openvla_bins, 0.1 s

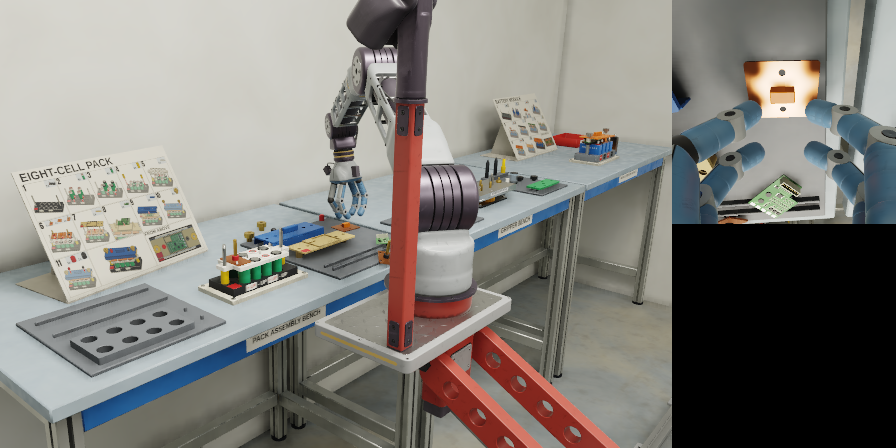R 39 -33 1891, 10 98 16, 74 -18 65, 31, tips 19 -24 147, 18 24 146, -18 24 146, -18 -24 147. Base. Camera 1430, 1 -96 -29

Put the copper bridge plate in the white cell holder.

128 134 129 128 128 127 63 128 128 128 128 128 128 128 128 128 128 128 128 128 128 128
